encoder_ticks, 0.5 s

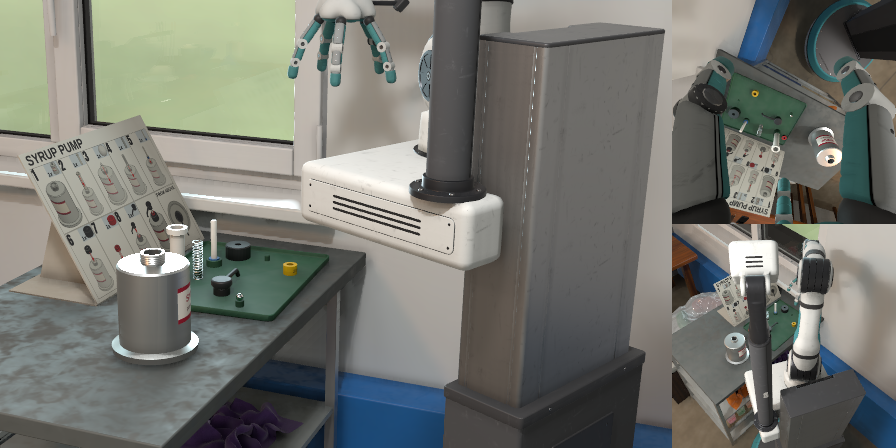R joints 23 8 110 0 62 -113, 486 -185 425, 0 0 -100, 0 100 0, 158, tips 0 -90 147, 85 -28 147, 53 73 147, -53 73 147, -85 -28 147. Torso joints 822. Base. Camera -778 1077 692, 68 -67 -29, -70 -72 2
2314,2139,3301,2047,2753,759,158,0,-90,147,85,-28,147,53,73,147,-53,73,147,-85,-28,147,822,0,0,2048

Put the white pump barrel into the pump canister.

2315,2137,3303,2047,2753,758,158,0,-90,147,85,-28,147,53,73,147,-53,73,147,-85,-28,147,822,33,-40,2109
